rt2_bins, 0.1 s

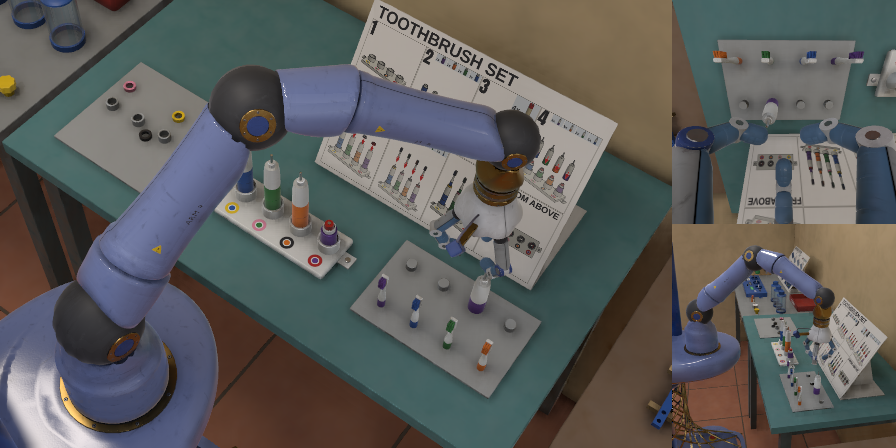R 492 -304 995, -1 1 -100, 50 87 1, 38, tips 0 -27 132, 23 13 132, -24 13 133. Base. Camera -285 -560 2186, 48 31 -82, 58 -81 4

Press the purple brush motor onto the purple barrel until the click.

0 128 125 121 128 128 128 186 128 128 128 128 128 128 128 128 128 128 128 128
